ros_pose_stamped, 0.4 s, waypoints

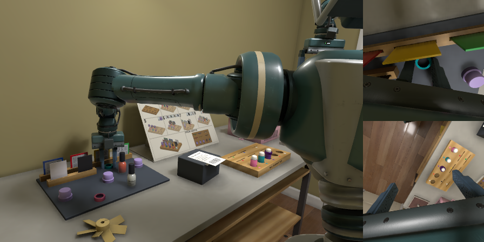R 411 -69 379, 0 0 -100, 0 100 0, 110. L 351 645 21, 1 0 -100, 43 -90 0, 30. Base. Camera -482 317 414, 97 8 -24, 9 -99 5
right_pose: {position: {x: 0.4109, y: -0.0686, z: 0.3787}, orientation: {x: 0.000, y: 1.000, z: 0.000, w: 0.000}}
right_gripper: {position: 0.1100}
left_pose: {position: {x: 0.3511, y: 0.6454, z: 0.0209}, orientation: {x: 0.976, y: 0.218, z: 0.004, w: 0.001}}
left_gripper: {position: 0.0305}
base: {forward: 0.0000, left: 0.0000, turn_left: 0.000}

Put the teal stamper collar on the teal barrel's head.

right_pose: {position: {x: 0.4107, y: -0.0684, z: 0.3786}, orientation: {x: 0.000, y: 1.000, z: 0.000, w: 0.000}}
left_pose: {position: {x: 0.3539, y: 0.6300, z: 0.0655}, orientation: {x: 0.976, y: 0.218, z: 0.005, w: 0.001}}
left_gripper: {position: 0.0194}
